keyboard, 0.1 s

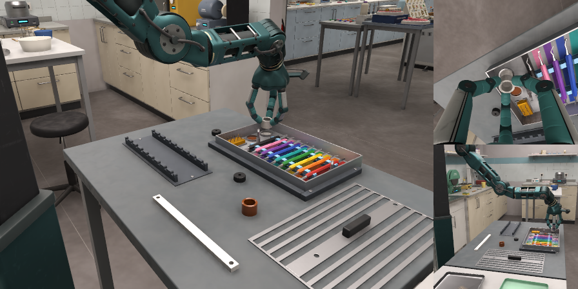R 134 347 931, -3 100 8, -37 6 -93, 25, tips 0 -19 152, 18 11 152, -19 11 152. Base. Camera 402, -1 42 91, 100 2 0

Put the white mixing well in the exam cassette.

> f4 w2 k1 j1 x15
